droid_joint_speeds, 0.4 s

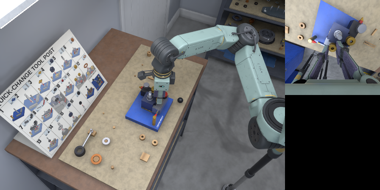R joints 58 105 -69 115 -68 102 35, 630 14 125, 0 0 -100, 44 -90 0, 22. Torso joints 583. Base. Camera 421 551 906, 28 -53 -80, -87 -48 1

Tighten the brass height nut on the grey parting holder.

[0.00, 0.00, 0.00, 0.00, 0.00, 0.00, 0.00, 0.88, 0.000, 0.000, 0.000, 0.000]
